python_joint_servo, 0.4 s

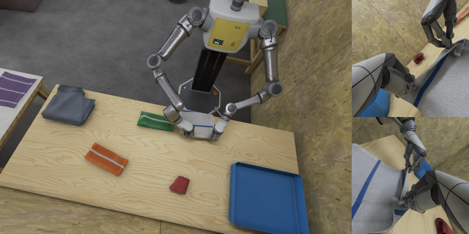R joints 50 42 -50 80 92 -46 -53, 744 -143 82, 24 17 -96, 19 96 22, 0, tips 18 45 134, 27 56 136, 6 57 135, -11 51 131. L joints 49 33 -74 87 -11 -44 80, 743 24 82, 46 -9 -88, -81 37 -46, 0, tips 17 -44 134, 26 -55 136, 5 -52 135, -11 -51 132. Torso joints 771. Base. Camera 1136 -251 1150, -43 0 -90, -15 99 8
right.servo_j([0.881, 0.729, -0.870, 1.400, 1.612, -0.804, -0.923])
right.gripper.move(0.000)
right.move_thumb(0.018, 0.045, 0.134)
right.move_index(0.027, 0.056, 0.136)
right.move_middle(0.006, 0.057, 0.135)
right.move_ring(-0.011, 0.051, 0.131)
left.servo_j([0.862, 0.568, -1.295, 1.520, -0.198, -0.770, 1.390])
left.gripper.move(0.000)
left.move_thumb(0.017, -0.044, 0.134)
left.move_index(0.026, -0.055, 0.136)
left.move_middle(0.005, -0.052, 0.135)
left.move_ring(-0.011, -0.051, 0.132)
torso.move(0.771)
base.move(0.000, 0.000, 0.000)

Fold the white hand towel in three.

right.servo_j([0.882, 0.731, -0.870, 1.401, 1.610, -0.804, -0.921])
right.move_thumb(0.024, 0.089, 0.107)
right.move_index(0.017, 0.027, 0.121)
right.move_middle(0.005, 0.043, 0.128)
right.move_ring(-0.011, 0.052, 0.132)
left.servo_j([0.861, 0.569, -1.294, 1.519, -0.203, -0.769, 1.390])
left.move_thumb(0.023, -0.087, 0.108)
left.move_index(0.017, -0.027, 0.121)
left.move_middle(0.005, -0.037, 0.127)
left.move_ring(-0.011, -0.052, 0.132)
